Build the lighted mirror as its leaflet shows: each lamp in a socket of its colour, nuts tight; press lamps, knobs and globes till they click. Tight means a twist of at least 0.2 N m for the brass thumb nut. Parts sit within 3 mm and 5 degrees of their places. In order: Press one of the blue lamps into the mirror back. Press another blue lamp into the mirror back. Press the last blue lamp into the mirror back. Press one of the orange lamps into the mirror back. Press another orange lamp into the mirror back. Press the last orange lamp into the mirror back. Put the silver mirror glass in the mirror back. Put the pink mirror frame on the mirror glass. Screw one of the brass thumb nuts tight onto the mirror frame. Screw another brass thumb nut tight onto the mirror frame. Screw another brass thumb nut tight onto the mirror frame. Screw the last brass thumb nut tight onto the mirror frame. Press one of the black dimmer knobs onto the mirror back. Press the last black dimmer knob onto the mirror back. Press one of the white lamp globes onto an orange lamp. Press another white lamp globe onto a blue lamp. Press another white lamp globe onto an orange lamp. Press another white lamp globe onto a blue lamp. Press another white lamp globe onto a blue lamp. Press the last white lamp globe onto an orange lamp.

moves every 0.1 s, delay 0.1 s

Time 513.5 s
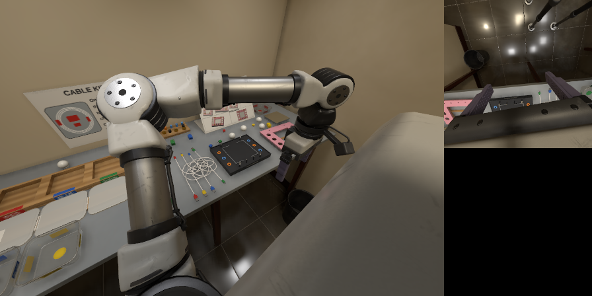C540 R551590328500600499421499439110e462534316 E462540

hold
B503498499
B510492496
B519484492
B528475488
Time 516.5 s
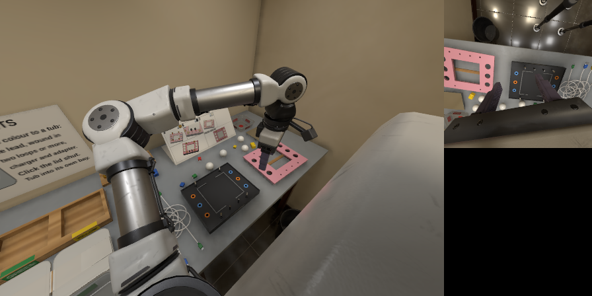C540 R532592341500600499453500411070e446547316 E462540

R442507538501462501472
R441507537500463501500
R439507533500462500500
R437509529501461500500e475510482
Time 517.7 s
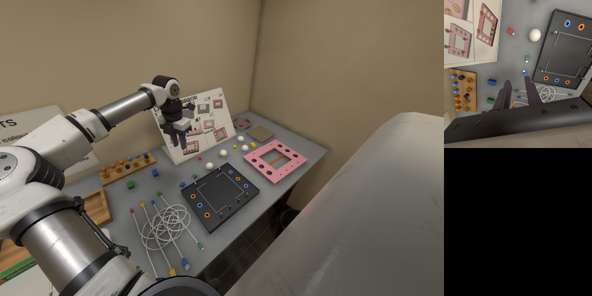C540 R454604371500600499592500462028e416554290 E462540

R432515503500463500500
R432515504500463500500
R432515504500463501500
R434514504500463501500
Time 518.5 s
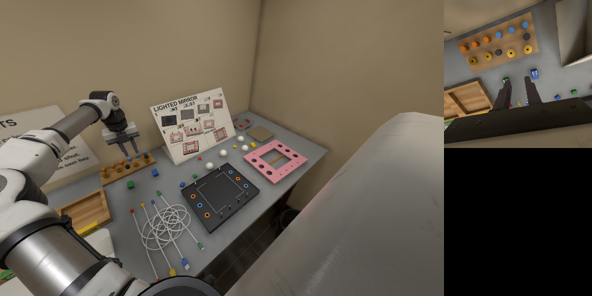C540 R401616374501600500581500559028e410561285 E462540

R485519502
R493513501
R498506500
hold
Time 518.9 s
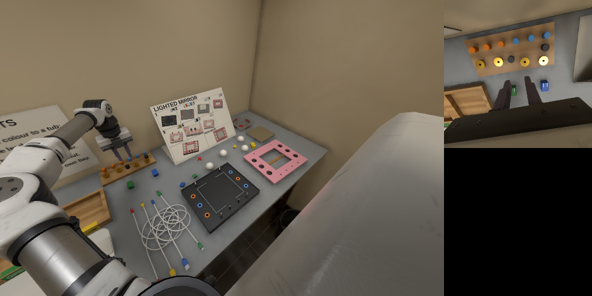C540 R393623375500600500575500566028e410565287 E462540

hold
hold
R499500501500505500500
R498501503500511500500
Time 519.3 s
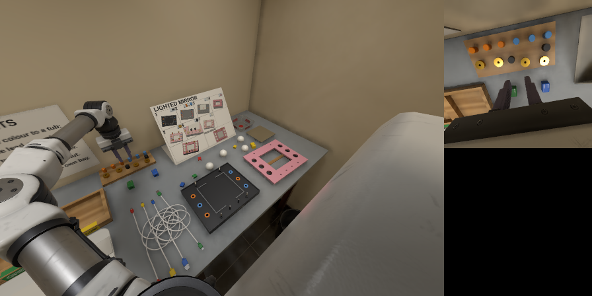C540 R393624375500600500575500566028e410565286 E462540

R497503505499522501500
R496504506498532502500
R496504506498543503500
R497505505497551504500
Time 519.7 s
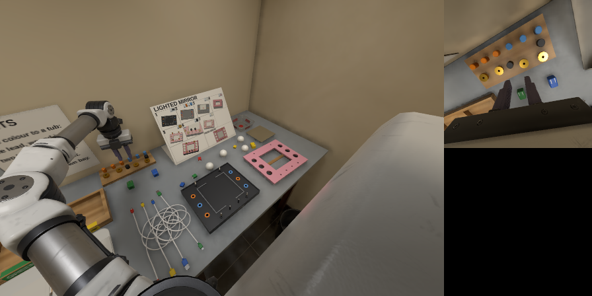C540 R391625377498600499594502535028e411567289 E462540

R498505504497555504500
R499505503497556504500
R499504503497555504500
R499504503497555504500
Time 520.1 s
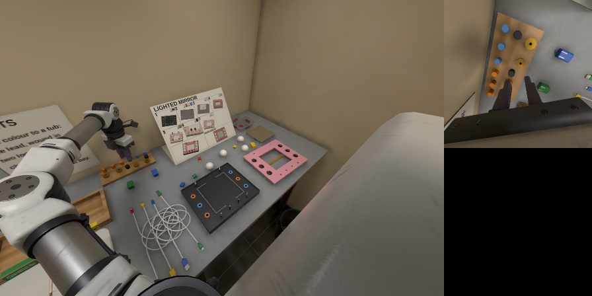C540 R391627379491600499591508459028e411568290 E462540

R499505504497556503500
R497505505497556503500
R496505507497555504500
R495504509497555504500
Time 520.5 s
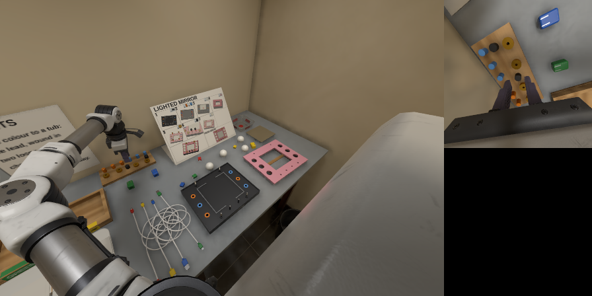C540 R390629381488599504534508406028e410569289 E462540

R493505512497556504500
R490505515497555504500
R488505518497550504500
R488504518497544503500
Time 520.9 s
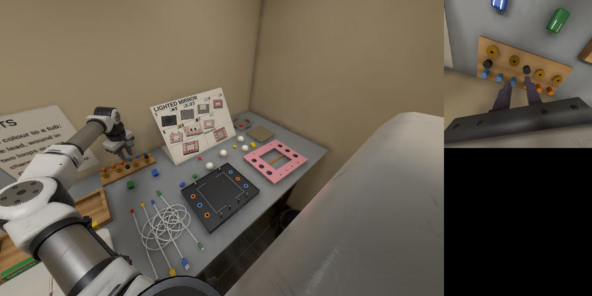C540 R386631386488599510457504410028e411572290 E462540

R490504515498534502500
R493505511499523502500
R496505506500512502500
R498506502
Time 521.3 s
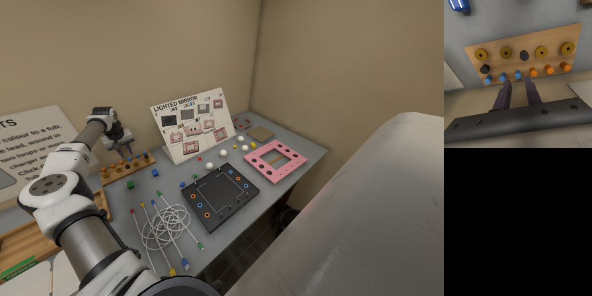C540 R383633392490599513423501436028e415576297 E462540

R499505501500501500500
hold
hold
hold
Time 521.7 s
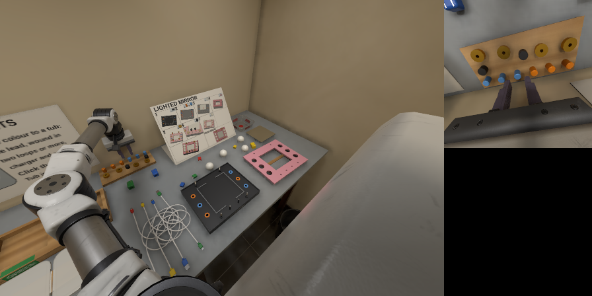C540 R382635392490599513422500438028e415577298 E462540

R500507500
R500514500
R500519500
R499517500500500500480
R500512500
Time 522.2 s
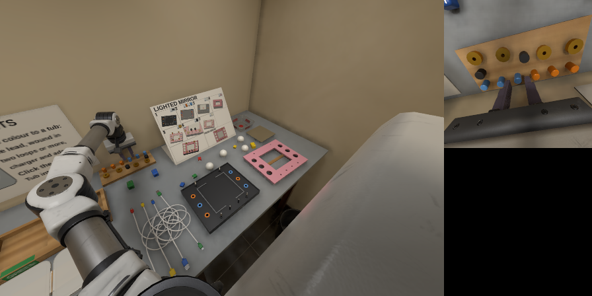C540 R382639392490599513422500437028e415579298 E462540

hold
R500501500
hold
hold
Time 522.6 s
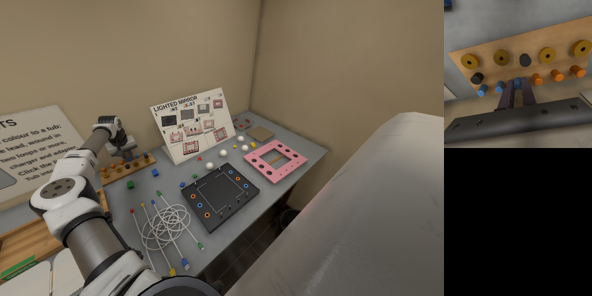C540 R382642392490599513422500437015e415581298 E462540

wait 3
R500493500
R500485500
R501474500
R505470498
